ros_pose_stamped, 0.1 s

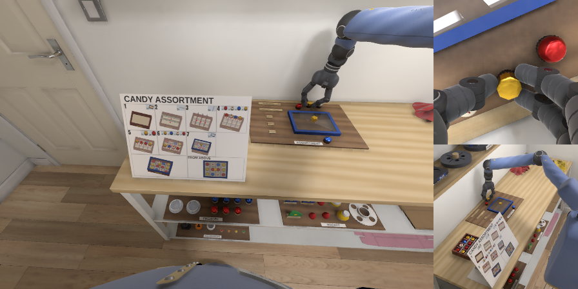R 946 -406 35, 3 8 -100, 40 91 8, 18, tips 0 -20 177, 15 19 178, -15 21 178. Base. Camera 136 3 554, 66 8 -75, 11 -99 -1
pose: {position: {x: 0.9464, y: -0.4055, z: 0.0345}, orientation: {x: 0.206, y: 0.978, z: 0.042, w: 0.004}}
gripper: {position: 0.0179}
thumb: {thumb_x: 0.0000, thumb_y: -0.0203, thumb_z: 0.1766}
index: {index_x: 0.0152, index_y: 0.0193, index_z: 0.1781}
middle: {middle_x: -0.0152, middle_y: 0.0210, middle_z: 0.1781}
base: {forward: 0.0000, left: 0.0000, turn_left: 0.000}

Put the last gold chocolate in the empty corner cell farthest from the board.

pose: {position: {x: 0.9464, y: -0.4055, z: 0.0372}, orientation: {x: 0.206, y: 0.978, z: 0.042, w: 0.005}}
gripper: {position: 0.0023}
thumb: {thumb_x: 0.0000, thumb_y: -0.0112, thumb_z: 0.1732}
index: {index_x: 0.0152, index_y: 0.0132, index_z: 0.1758}
middle: {middle_x: -0.0152, middle_y: 0.0143, middle_z: 0.1761}
